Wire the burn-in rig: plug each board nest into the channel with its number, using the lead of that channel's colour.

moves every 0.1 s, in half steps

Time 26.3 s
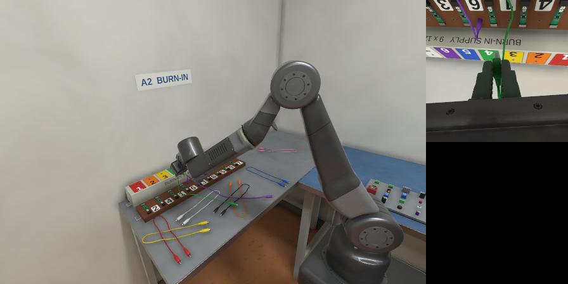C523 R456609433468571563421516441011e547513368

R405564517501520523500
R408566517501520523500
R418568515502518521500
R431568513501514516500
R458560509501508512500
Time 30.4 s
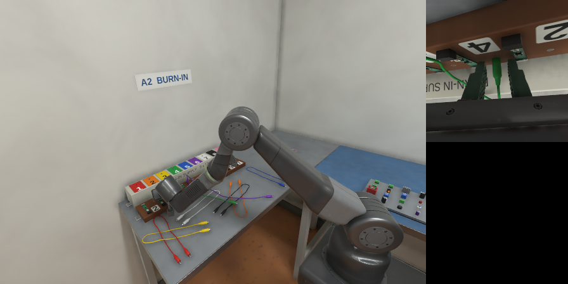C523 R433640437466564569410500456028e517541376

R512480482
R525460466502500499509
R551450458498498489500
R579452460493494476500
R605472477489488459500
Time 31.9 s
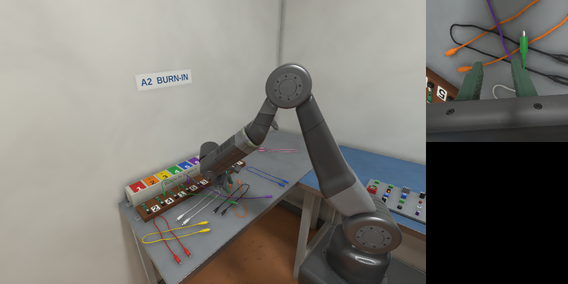C523 R514631431535589529471540413037e547515374

R630498506464478454500
R630498506462480455500
R629498504461480457500
R623502506460482459500
R611508507462484463500
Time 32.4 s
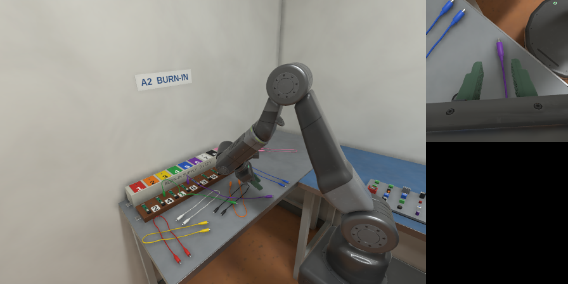C523 R547631432564577508499511401037e550515383

R580524504472490473500
R544532501485494486500
R520524501494498495500
hold
hold
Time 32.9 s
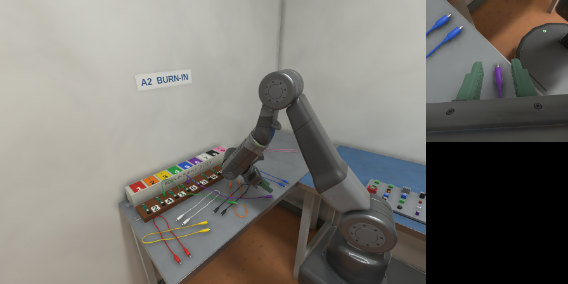C523 R556636433570571503504500400037e547519390

hold
hold
hold
R501500497
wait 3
R502516499500498500485
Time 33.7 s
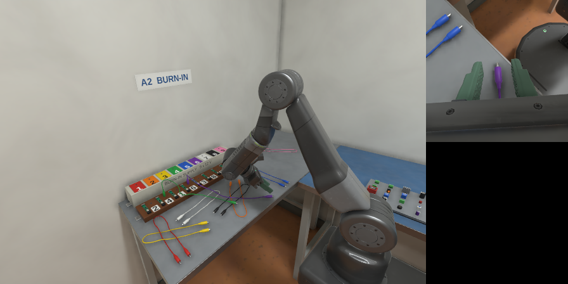C523 R556636432570571503504500400037e547519390

R503532501
R501538502
R502538499
R502534499
R502526499
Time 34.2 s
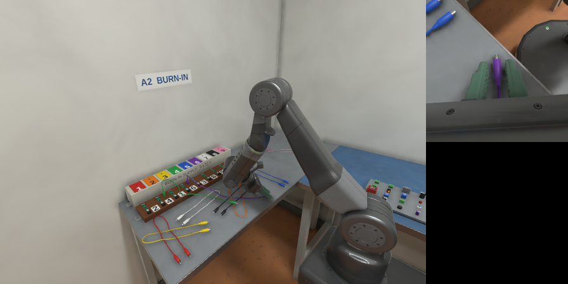C523 R556646433571571503505500400022e542525394

R502514499
hold
R502502499500500500478
hold
hold
hold
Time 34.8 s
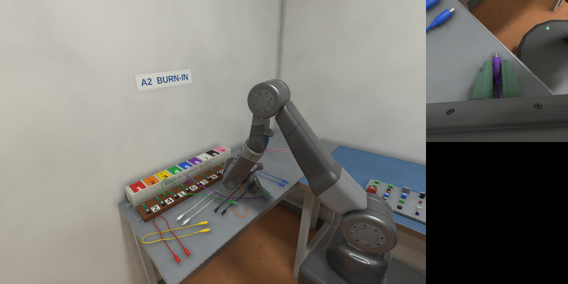C523 R556647433571570503505500400011e540526394

hold
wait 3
R493476505505502504500
R480452516511504509500
R450444537526512516500
R423452557539520525500
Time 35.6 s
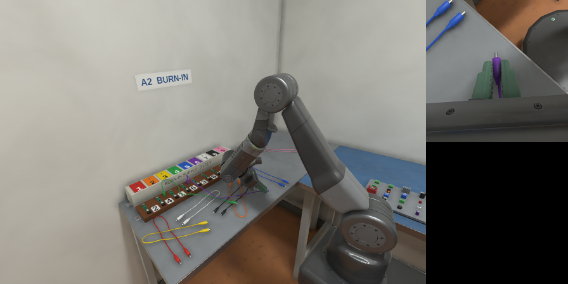C523 R552641435568573506502507400010e545521391

R405462570546524532500
R400470573546526536500
R397472575546528539500
R398472574544528540500
R398472574541528542500
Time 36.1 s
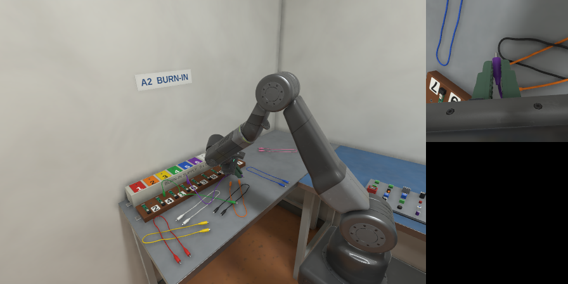C523 R525631455546585525470542414010e545521390

R397472575539528546500
R397472575537530547500
R398472574535530548500
R397470575534528550500
R397468575531528552500
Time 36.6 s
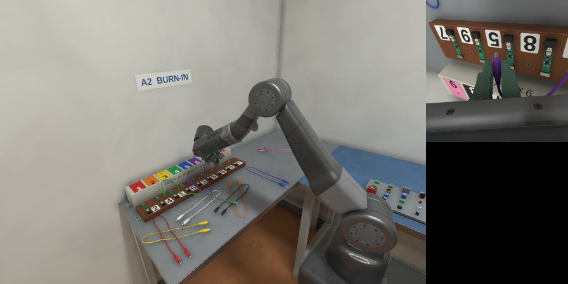C523 R494623478517586549426544448010e540526394

R397468575527528554500
R398470574526526555500
R400476570523524555500
R407488566521522551500
R435512547514516539500
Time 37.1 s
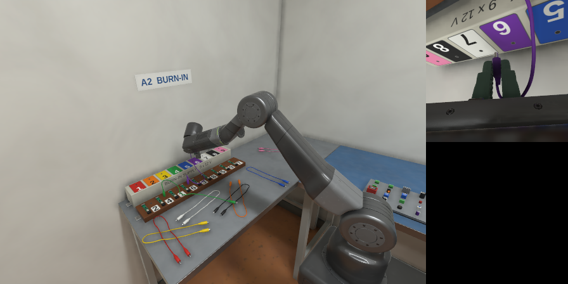C523 R469616496493576564404513475010e532536401

R465532524507508522500
R487526509504502509500
hold
hold
hold
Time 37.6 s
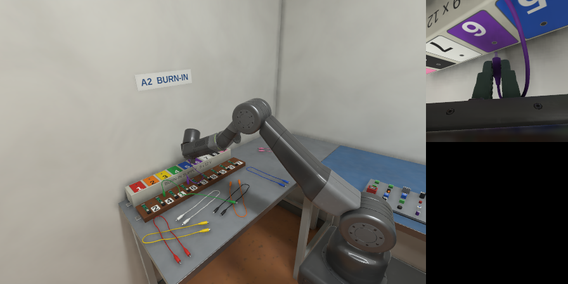C523 R462621501486571569402500480010e530541403

hold
R503508501
R503518501
R503520501
R504514499
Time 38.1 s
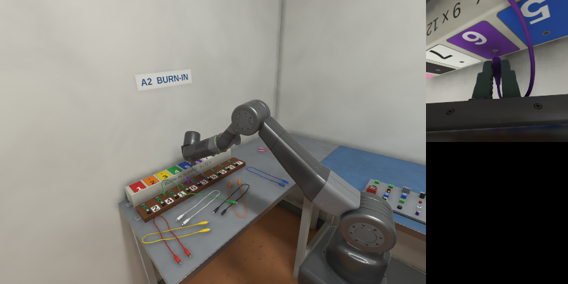C523 R462624501486571569402500480010e529542404

R503512498
R502512499
R502516499
R502520499499500498500
R502524499
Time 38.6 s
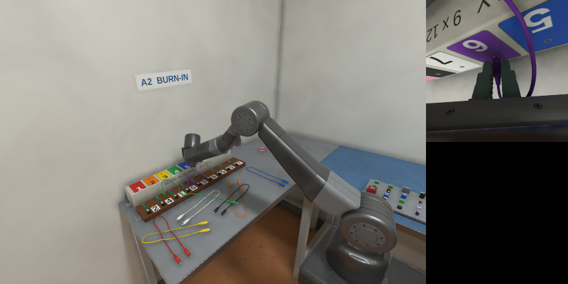C523 R462627501486570570402500480010e529543405

R503528501
R502522499
hold
R502514499
R502506499
R502502499
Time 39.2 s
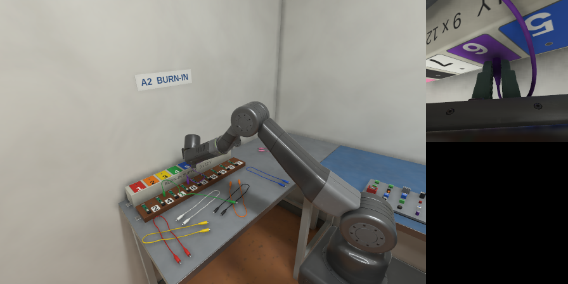C523 R462627501486570570402500480010e528544405

R502498499
hold
hold
R502498499500500500510
hold
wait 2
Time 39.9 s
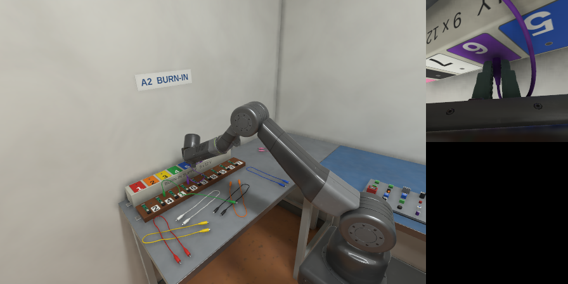C523 R462627501487571569402501480010e528544405

hold
hold
R502498499500500500508
hold
hold
hold
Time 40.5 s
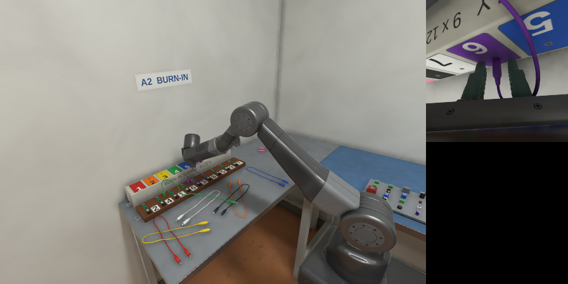C523 R462627501487571569402501480028e528544405

R505488489
R508468473
R517452450497498495540
R531448425489494483540
R545464414480490470540
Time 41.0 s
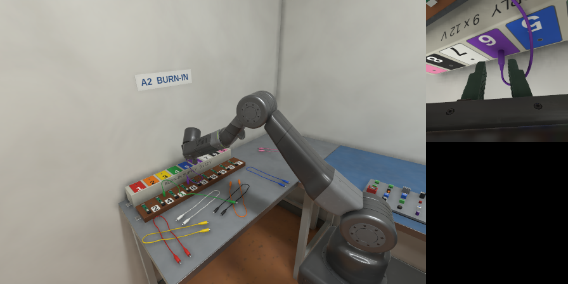C523 R466617488491576565403508477028e533534398

R555490414470486460540
R558510419464482454536
R561512419461480454500
R561512419460478455500
R561512419458478456500
